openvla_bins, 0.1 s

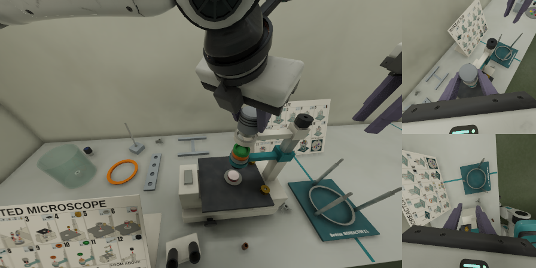R 434 -31 350, 0 74 67, -23 65 -72, 42. L 113 -31 310, 39 33 86, 73 45 -51, 50. Base. Head 2 42. Camera 1364, 0 -74 -67

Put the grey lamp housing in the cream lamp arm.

128 128 128 128 128 128 83 128 129 129 128 128 128 83 128 128 128 128 128
